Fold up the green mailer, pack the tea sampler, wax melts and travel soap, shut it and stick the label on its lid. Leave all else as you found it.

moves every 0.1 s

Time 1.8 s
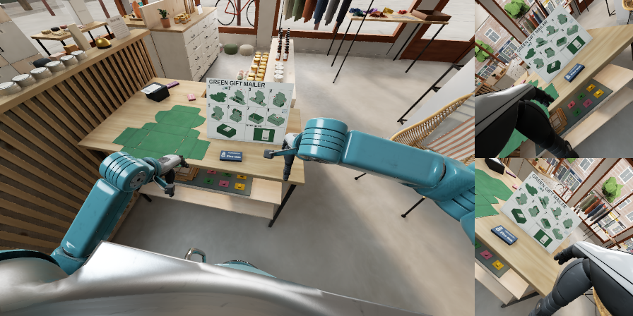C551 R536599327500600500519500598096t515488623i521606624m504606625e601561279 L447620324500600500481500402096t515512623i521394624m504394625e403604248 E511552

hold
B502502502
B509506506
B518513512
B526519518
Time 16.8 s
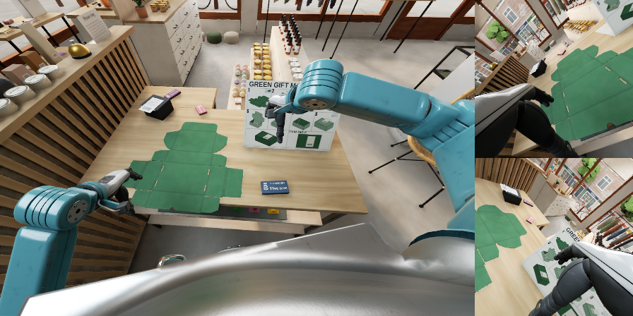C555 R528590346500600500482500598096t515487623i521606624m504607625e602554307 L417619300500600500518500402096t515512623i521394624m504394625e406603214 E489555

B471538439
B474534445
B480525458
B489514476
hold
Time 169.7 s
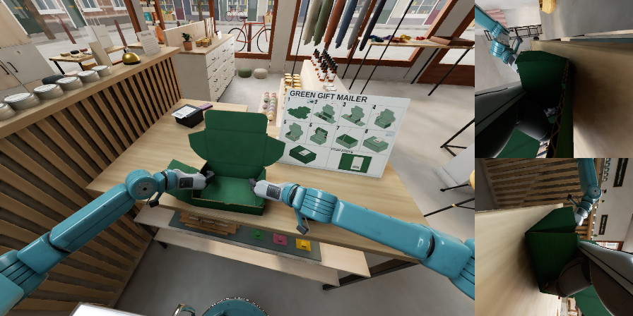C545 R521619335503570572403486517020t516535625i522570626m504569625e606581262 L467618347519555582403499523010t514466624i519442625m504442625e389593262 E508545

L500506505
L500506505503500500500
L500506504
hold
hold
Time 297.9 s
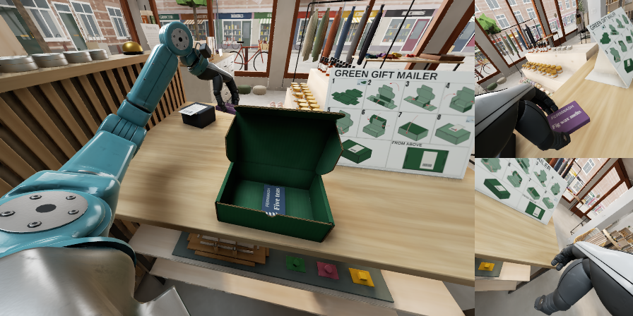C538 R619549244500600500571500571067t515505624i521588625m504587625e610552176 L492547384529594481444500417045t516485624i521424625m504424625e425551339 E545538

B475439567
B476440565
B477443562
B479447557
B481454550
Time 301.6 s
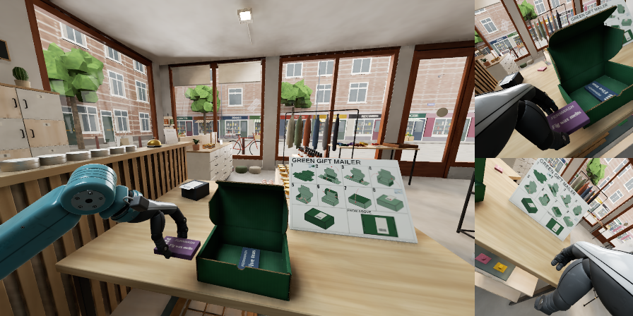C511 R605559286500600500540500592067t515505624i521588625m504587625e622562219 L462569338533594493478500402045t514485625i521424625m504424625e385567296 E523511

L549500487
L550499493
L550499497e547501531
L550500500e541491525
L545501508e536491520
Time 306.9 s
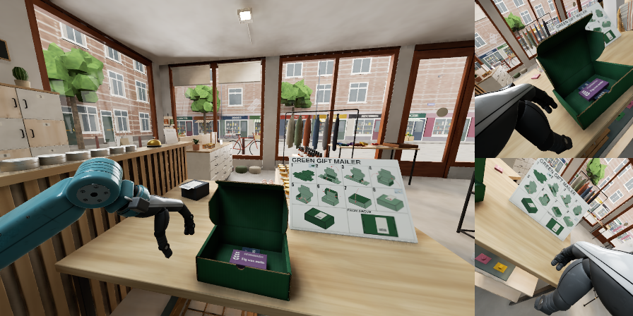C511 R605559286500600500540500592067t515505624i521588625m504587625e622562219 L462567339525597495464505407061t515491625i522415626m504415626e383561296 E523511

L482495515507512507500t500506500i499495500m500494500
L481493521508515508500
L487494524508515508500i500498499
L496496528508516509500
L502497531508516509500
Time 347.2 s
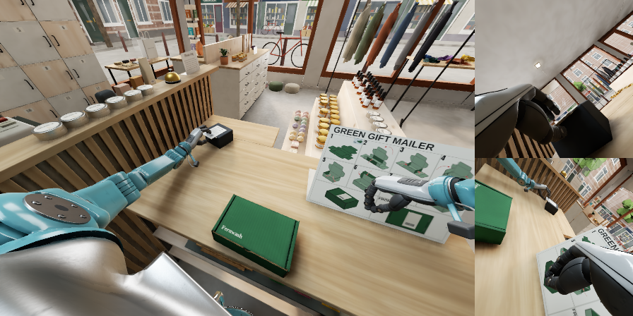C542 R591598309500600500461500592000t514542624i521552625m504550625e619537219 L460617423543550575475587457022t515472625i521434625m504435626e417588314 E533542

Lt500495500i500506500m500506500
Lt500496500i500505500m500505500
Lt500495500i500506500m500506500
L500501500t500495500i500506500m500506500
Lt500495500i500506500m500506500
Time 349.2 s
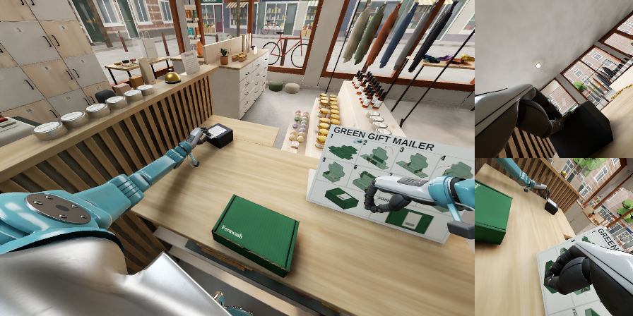C542 R591598309500600500461500592000t514542624i521552625m504550625e619537219 L460616424543549576475587457000t515460624i521447625m505446625e419590313 E533542

Le508510495
Le509509495
Le509509496
Le510508496
Le511508496
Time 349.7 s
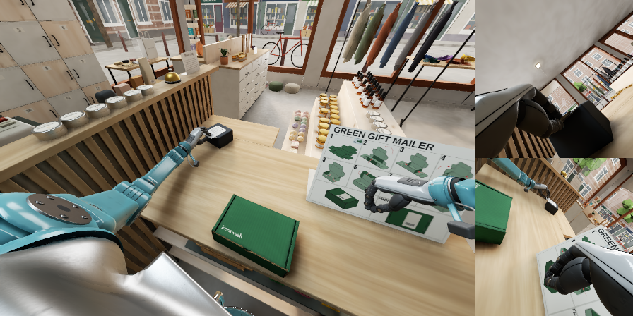C542 R591598309500600500461500592000t514542624i521552625m504550625e619537219 L460616424543549576475587457000t515460624i521447625m505446625e423594311 E533542

Le512508497
Le512507497
L500499499e509506497
L500492499e500504496
L499485499e492501495
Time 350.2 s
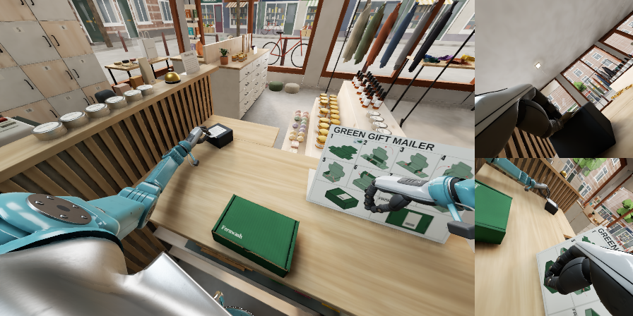C542 R591598309500600500461500592000t514542624i521552625m504550625e619536219 L461614423543550575475587457000t515460623i521448625m505447625e428597309 E533542

L498481498
L498478498
L500475500
L502471502
L503467501
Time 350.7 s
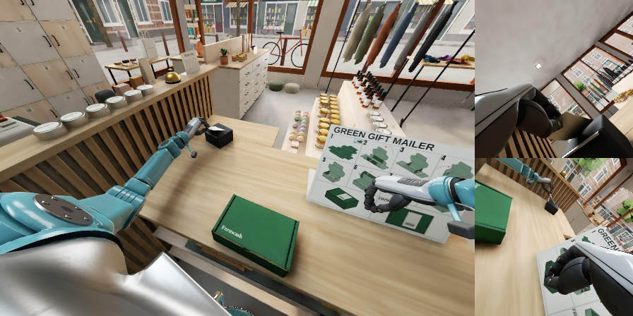C542 R591598309500600500461500592000t514542624i521552625m504550625e619537219 L460603423543550575475587456000t515459623i521448625m505448625e420595308 E533542

L509467496
L519472486
L529481475500499500500
L536489468
L538495464500499500500
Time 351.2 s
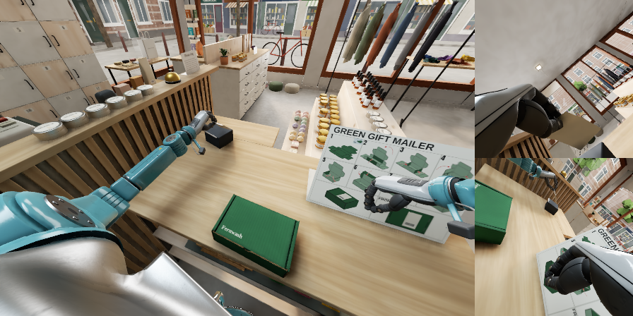C542 R591598309500600500461500592000t514542624i521552625m504550625e619537219 L474591413542550576476586456000t515459623i521448625m505448625e411593305 E533542

L539497464
L539497464500499500500e503509490
L539497464e506510491
L539497463501499499500e510511492
L539497464e514513493
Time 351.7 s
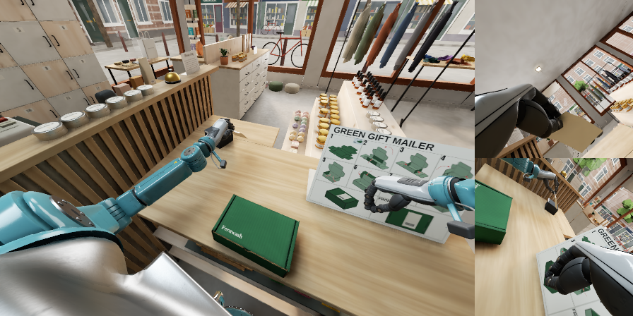C542 R591598309500600500461500592000t514542624i521552625m504550625e619537219 L494589393540550577477587456000t515459623i521448625m505448625e413598300 E533542

L539497464500499500500
L539497464
L539497464500499500500t502492498i499508497m500505498
L539497463500499500500
L539497463500499500500e532515489
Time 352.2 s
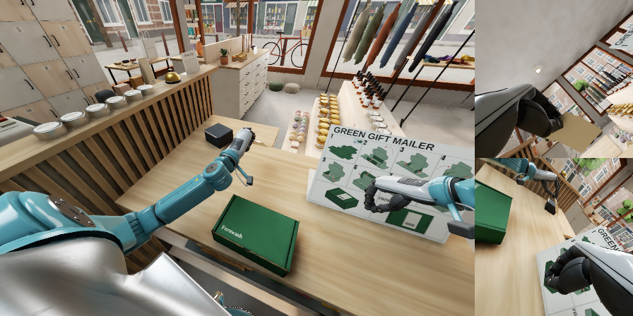C542 R591598309500600500461500592000t514542624i521552625m504550625e619537219 L514588374538550578478587455000t515459624i521448625m505448625e426606295 E533542

L538497464500499500500e533513489
L538498464500499500500e536513486
L539497464500499500500e536510487
L533497469e530506492
L518498483e516502496
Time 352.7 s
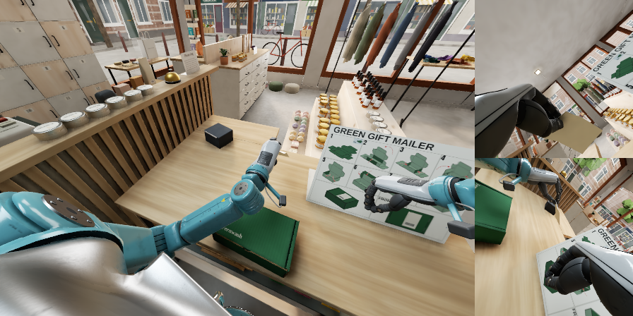C542 R591598309500600500461500592000t514542624i521552625m504550625e619536219 L532586356537550579479587455000t515459624i521448625m505449625e443612288 E533542

L506500495500500500500e505500499
hold
hold
B499500500
B494501502
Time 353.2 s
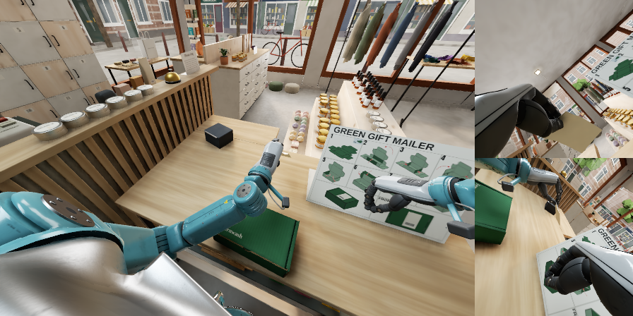C542 R591598309500600500461500592000t514542624i521552625m504550625e619537219 L533586356537550579479587455000t515459624i521448625m505449625e445612288 E533542

L499500500 B483503507
B469504512
B456506516
B447507519
B442508522
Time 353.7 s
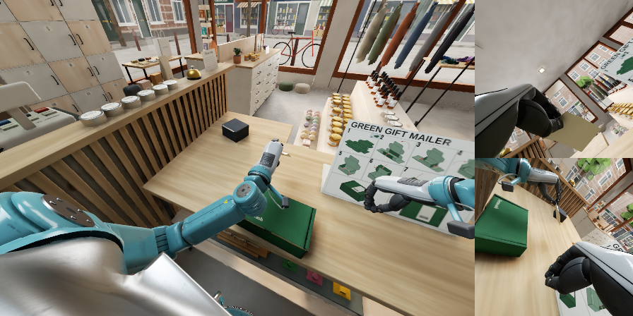C542 R591598309500600500461500592000t514542624i521552625m504550625e622537220 L533586356537550579479587455000t515459624i521448625m505449625e447612291 E533542

B441508522
B444508521
B449507519
B458505516
B471504511
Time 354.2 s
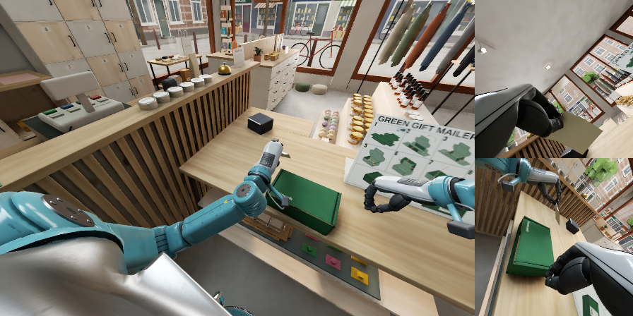C542 R591598309500600500461500592000t514542624i521552625m504550625e621537220 L533586356537550579479587455000t515459624i521448625m505449625e447612290 E533542

B485502506
hold
hold
hold
hold
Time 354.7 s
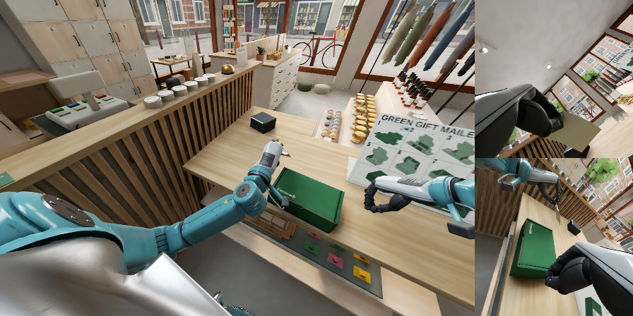C542 R591598309500600500461500592000t514542624i521552625m504550625e619537219 L533586356537550579479587455000t515459624i521448625m505449625e444612288 E533542

hold
hold
hold
L513501488
L526502477e521502494
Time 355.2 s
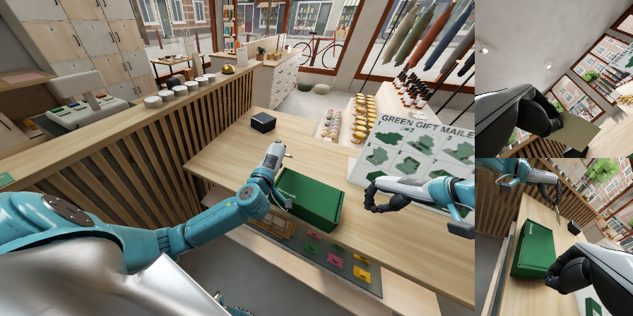C542 R591598309500600500461500592000t514542624i521552625m504550625e620537219 L536587353537550578479587455000t515459624i521448625m505449625e446612287 E533542

L533502472e524499502
L532503472e522495509
L532503472e524494511
L532503472e526495504
L532503472e529497493
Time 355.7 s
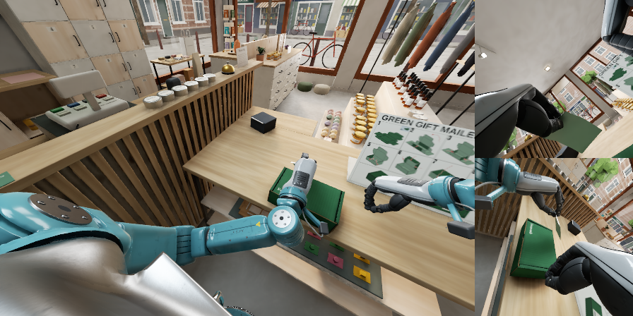C542 R591598309500600500461500592000t514542624i521552625m504550625e620537219 L551588339537550579479587455000t515459624i521448625m505449625e459611289 E533542

L531504473e529498486
L529510477e525498487
L525515483e519496494
L515512490e510497500
hold
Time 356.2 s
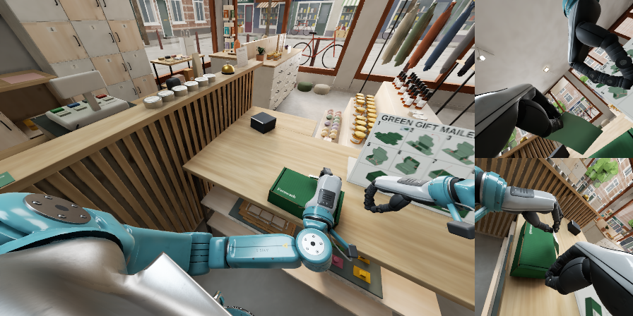C542 R591598309500600500461500592000t514542624i521552625m504550625e619537219 L565593329536550579479587455000t515459624i521448625m505449625e470609285 E533542

hold
hold
hold
hold
hold
L501501501
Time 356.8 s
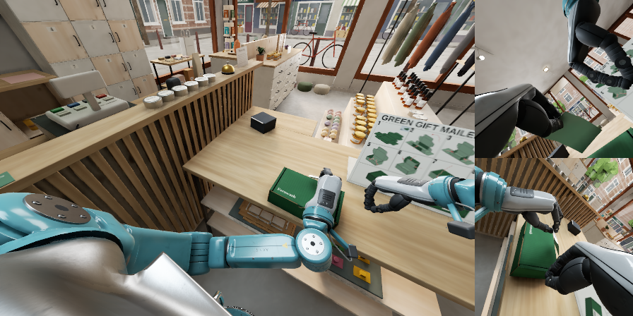C542 R591598309500600500461500592000t514542624i521552625m504550625e619537219 L565593329537550579479587455000t515459624i521448625m505449625e470609285 E533542

hold
L500500501
hold
hold
hold
L499505500
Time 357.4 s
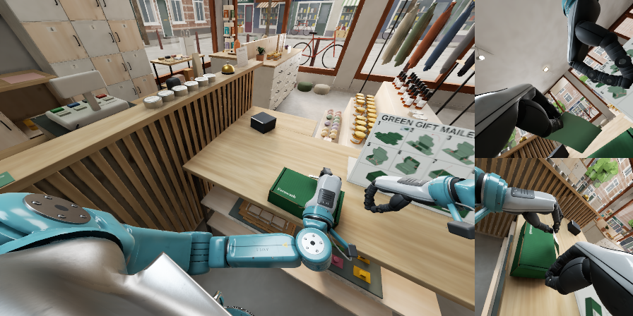C542 R591598309500600500461500592000t514542624i521552625m504550625e619537219 L565593329537550579479587455000t515459624i521448625m505449625e470609285 E533542

L498510500
L497513500
L496512499
L496512497
L497512496
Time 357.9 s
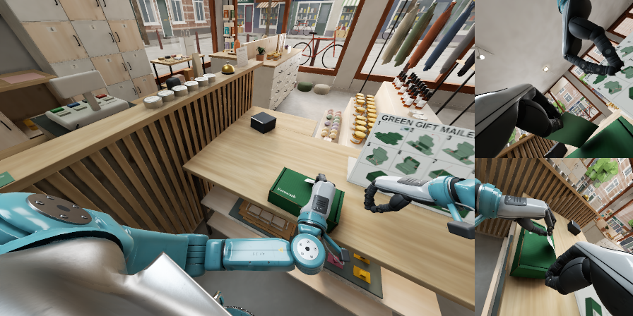C542 R591598309500600500461500592000t514542624i521552625m504550625e620537219 L563599328537550579479587455000t515459624i521448625m505449625e468610284 E533542

L497511496
R498500503 L497511495
R489504515500497500500 L496511495
R479507529500494500500 L496511495
R473509537500492500500 L496511496
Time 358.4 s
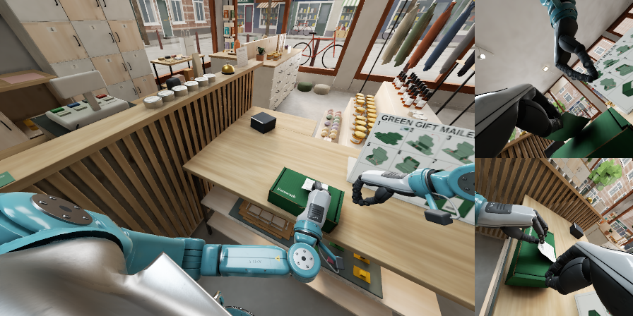C542 R585600317500600500455500590000t514542624i521552625m504550625e617538226 L561605326537550579479587455000t515459624i521448625m505449625e465612282 E533542

R472509538500492500500 L497512496
R473509537501492500500e476509539 L497512495
R473510536501492500500 L498512496
R473512534500493499500 L498512496
R475515530500494499500 L498511497
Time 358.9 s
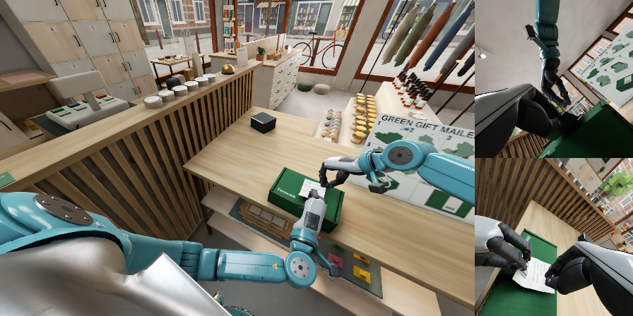C542 R571606335500600499443501582000t514542624i521552625m504550625e604544247 L560612324537550579479587455000t515459624i521448625m505449625e464612281 E533542

R483522516501496500500 L499507498
R491527502
R497523497
R499516498
R500513499
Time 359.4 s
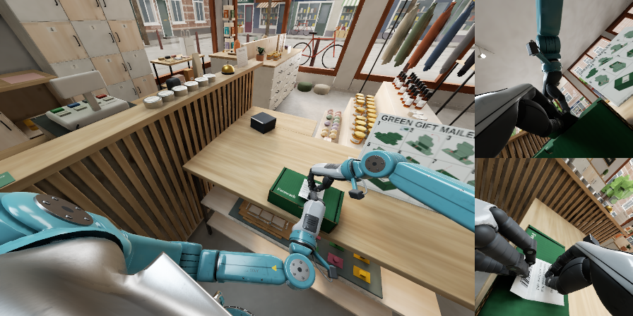C542 R567615338500600501441499581000t514542624i521552625m505549625e598552251 L560613323537550579479587455000t516460624i521449625m505448625e463613280 E533542

R500514499t501508497i500494498m500498499e498504501
Rt503520491i499486494m500494497
R501513499t504532483i498479489m500491494 L499499501
hold
Rt505530484i496481490 Lt500490496i500505497m500504497
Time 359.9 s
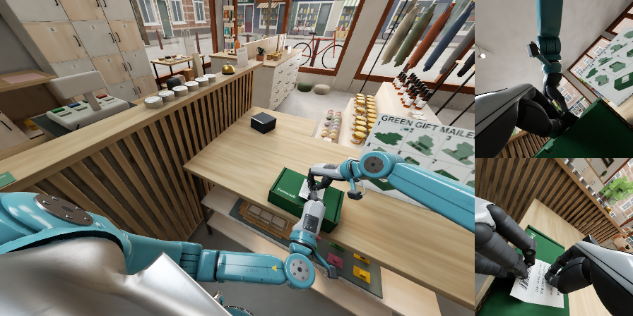C542 R567616339499600502441498581000t513547622i521548624m502547623e598552252 L560613323537550578479587455000t516460624i521450625m505448625e463613281 E533542

Rt507527485m503492496
L500498501t500495498i500503499m500502499
L499496500t500501500i499500500m500500501
L499494500i499499500m500499500
R501513497t504527485 L499493499t500501500i500498500m500498500
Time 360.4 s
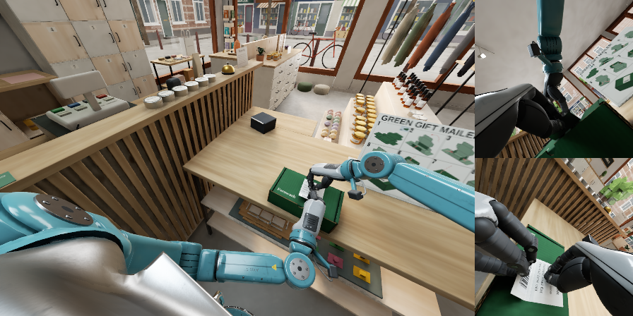C542 R567615339499600502441498581000t515547622i522549624m507548624e598552252 L560612324537550579479587455000t517464625i520449624m505448625e463613281 E533542

L499493498t499501500i500497501m500497500
Rt503520489i497486493m497494497 L499492498500500500500t499500499i500497500m500497500
Rt501513494i498491496m497497499 L499491497t498505498i500490500m500490500
Rt501505497i499496498m497500500 L498490495t498505498i500489500m500490500
Rt500496500i500503501m499503502 L496489493499500500500t497503498
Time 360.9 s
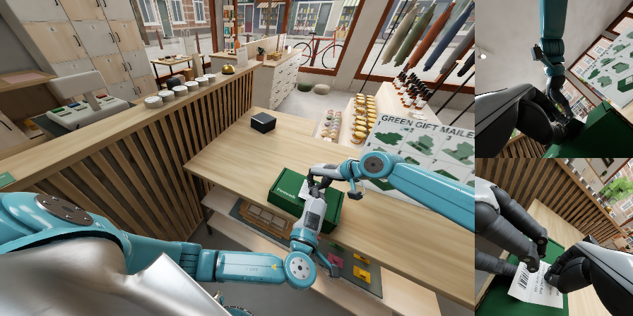C542 R567616338499600501441498581000t513547622i522547624m504548623e598552252 L559609323536550579479587455021t517475625i521440625m505439625e463613280 E533542

Rt500496500i501504502 L495488491498500501500t497499498e497501499
Rt502509496i500497499m500500501 L494487489496501502500t497495497
Rt504522489i498488494m500496498 L493485487493501503500t497493497
Rt505528485i497484491m501493496 L495490491492500504500t500496500
Ri498483491m501493496
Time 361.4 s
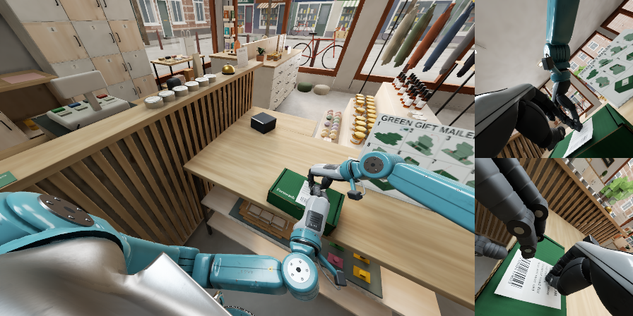C542 R567616338499600502441498581000t511548621i519546623m503548623e598552252 L556603318534558573475581447022t514472623i521436625m505435625e462613278 E533542

Rt507526486 L500500501t502498502
Ri500484491 Lt501499501
hold
Rt506522489i500487493m502494498
Rt504515493i501491496m501496499
Rt503507496i502497499m501499501 L502501502
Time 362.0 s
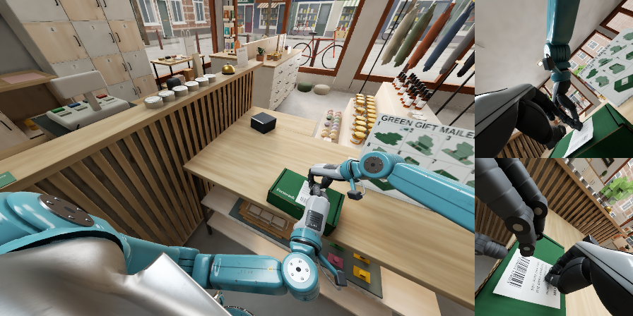C542 R567616339500600502441498581000t512549621i521545623m502548623e598552252 L556603318534559573475581447020t515471624i521436625m505435625e462614278 E533542

Rt501499499i501502501m500501502
Rt499493502i500508504m500503504
Rm500503503
Rt499494501
Rm499503503
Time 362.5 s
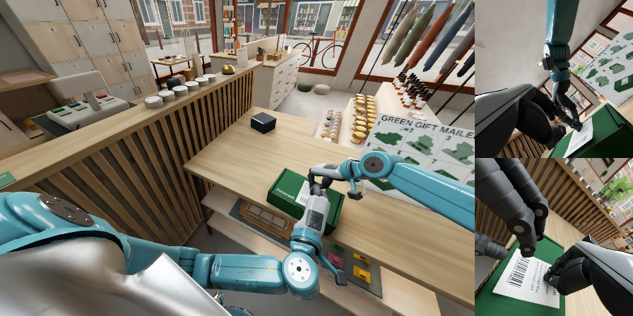C542 R567616339500600502441498581000t513548620i522545624m503548623e598552252 L556603318534559573475581447020t515471624i521436625m505435625e462613278 E533542

Rt498494501i502507503m499504503 L501501502498500500500t500498500i500501500m500503500
Rt498494501i503508502 L502500507493501503500t500496500i500504500m500505500
Rt497494501 L504499513487502507500t500496500
L505501516483503508500t500496500i500504500m500505500
Rt497494501i504509503 L507504515482503508500t500496500i500504500m500505500e514493514
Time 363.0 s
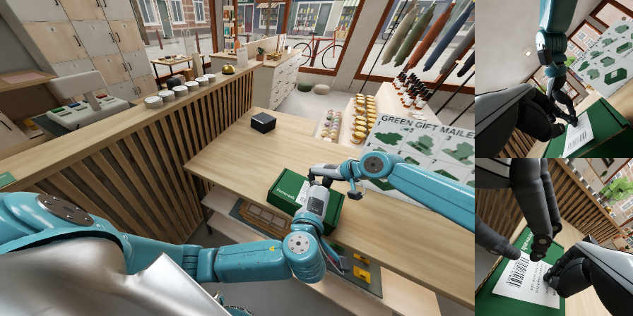C542 R567616339500600502441498581000t513546619i523544624m503547623e598552252 L557604322531572562468569436012t515467624i521440625m505441625e465613278 E533542

Rm498505504 L509507514483502508500t500496500i500504500m500505500e516489526
L510511515483501509500t500496500i500504500m500505500e517486530
L509515514485500508500t500496500i500504500m500505500e515488521
Rm498506504 L508517512488500506500t500496500i500504500m500504500e510490516
L506518508493500503500t500496500i500504500e503494514
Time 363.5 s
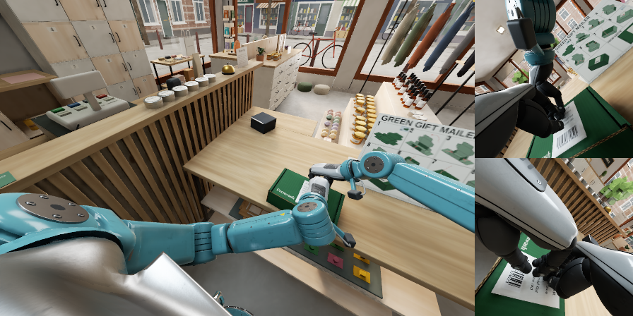C542 R567616339500600502441498581000t513546619i523545624m503547623e598552252 L561611328520590538458543420000t515461624i521446625m505449625e473607290 E533542

L503517505t500496500i500504500e498498509
L501516503t500497499i500502499m500502499e496501502
L501513501500500500500t501486495i500509496m500505498
R504512500m498507504 L498511498t503476489i499517492m500509495
R507511503498501500500i503508502 L496510496t505470484i498523489m500512494
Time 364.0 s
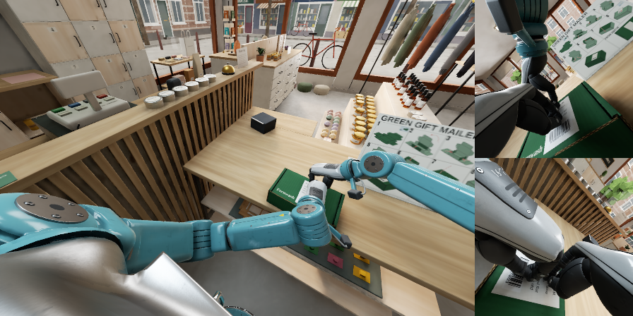C542 R568615339499600501441498581000t513546619i524546624m503547623e598552253 L561616328520590538458543420000t514453622i519446626m504450625e472607292 E533542

R509510506498502499500 L494508494t505473485m501511494
R511509507499503499500 L493508492i500524488
R511508508 L493508492
R510507507499502499500 L494508492
R507507504 L496507495
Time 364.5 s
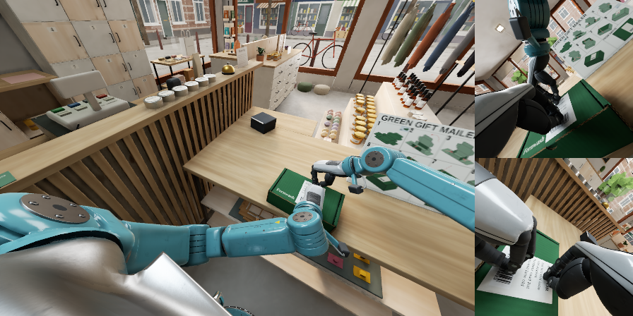C542 R571615342500600500444500583000t513545619i524547624m503547623e595553254 L558616324520590538459543420000t515452622i522448625m506449625e469608290 E533542

R505507502
hold
Rm497507504
hold
R504500500t497494501i503510503m497510505 L499500499t503480489i497517492m498509495
R504487500t496484503i503517504m497518506 L499487499t501505500i499497499m498491500
R504474498500502500500t497474502i502525504m497524505 L497473503t500536504i501471502m500465503
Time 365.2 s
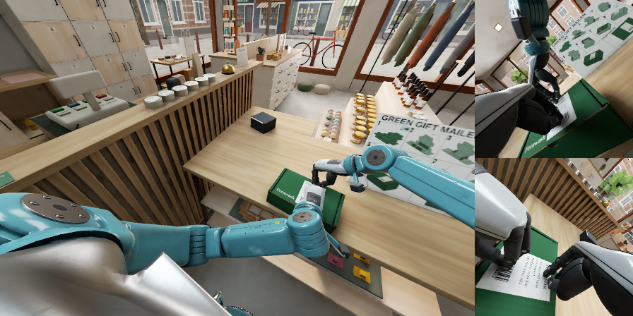C542 R572613342500600500445500583000t511540620i526555627m500555627e596551254 L557614323519591537458542420000t515453622i521447626m504450624e469608289 E533542

R506465494500505500500t500476502i501523502m499520501 L491465508499501501500t501542503i502464500m500461501e506492513
R511467487499509501500t502485501i499517500m500515499e518472486 L482466514498502502500t500537501i499470500e499492518
R518474482498514501500t502494501i498511499m501508498 L474470522496502502500i498484498m499487498e490493521
R522480478497517501500t502499501i499508498m502502498 L468474527495503502500
R523481476497518500500t502501501i498506498m503499498 L466475528495503503500e481489530
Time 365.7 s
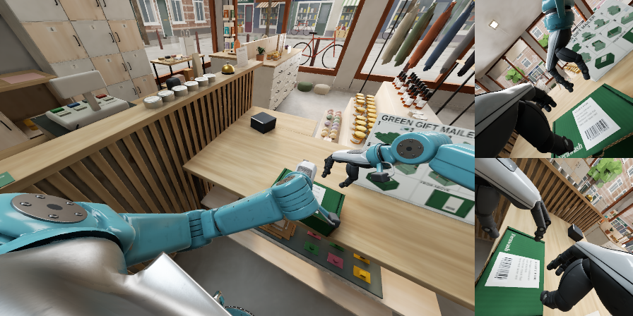C542 R579598335499600498462502592044t512517623i524575630m500577627e605538245 L547598332518593532454537419071t515496624i521410626m504410626e467605298 E533542

R523481476497518500500 L466475529496503503500e479484535
R523481476497518501500i498499498 L466475529496503503500e480483532
R523482476497518501500t501501501i499497498m501500500 L465475528495503503500
R523482476498518501500 L466475528495503503500
R523482476498518500500m501499500 L474480522496503502500
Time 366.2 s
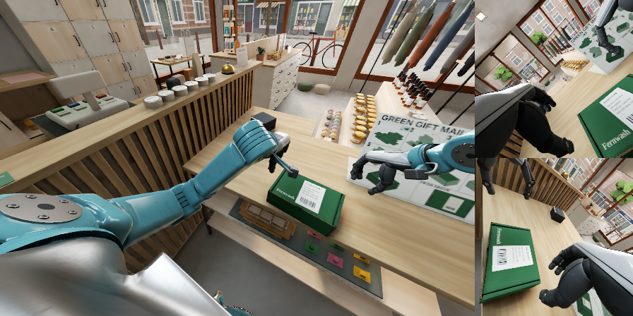C542 R591588322497600495493505600042t514518624i522575626m503575626e613527231 L529584346515596523448528419072t515497624i521409625m504409626e458597313 E533542

R523482476497518500500t501501500i499499499m501499499 L487490511
R523482476497518501500t501501500
R523481476497518501500i499500500e505486478
R523481477497518500500e503485480
R522481477497517500500e503487478
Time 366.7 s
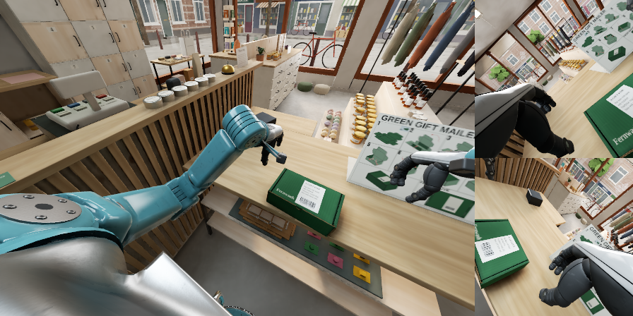C542 R601579310494600492523509597040t515519624i521574625m504574625e616519219 L526582349515597521446526420072t515497624i521409625m504409626e456595315 E533542

R522482476497517500500e502488479
R524482476497518500500
R523482476497518500500
R523481476498518501500
R523481476498518501500
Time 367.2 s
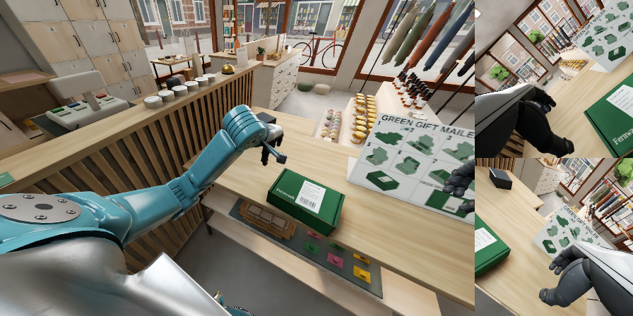C542 R613569297491599490553513584040t515519624i521574625m504574625e617515208 L526582349515597521446526420072t515497624i521409625m504409626e456595315 E533542

R523482476497518500500
R523482477497518500500
R523481477497518500500e498492487
R518485481498514500500e498493490
R509493490
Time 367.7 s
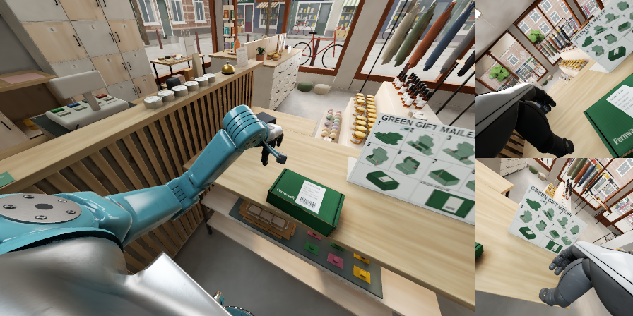C542 R626559284486599490578517561040t515519624i521574625m504574625e617512200 L526582349515597521446526420072t515497624i521409625m504409626e456595315 E533542

hold
R500501501499500500500
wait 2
R500500500
hold
L499500500
L499500499
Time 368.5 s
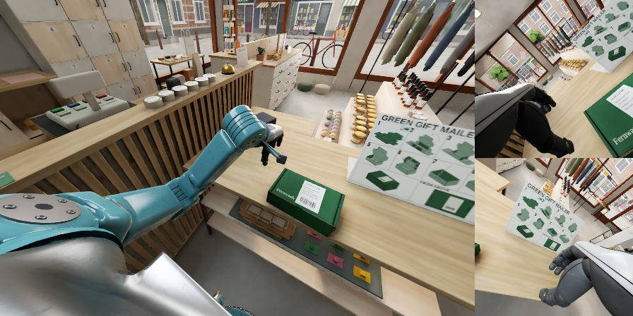C542 R626559283486598489579517559040t515519624i521574625m504574625e617511200 L526582349515597521446526420072t515497624i521409625m504409626e456595315 E533542

L499500499
hold
hold
B501499501
B506495506
B515488515
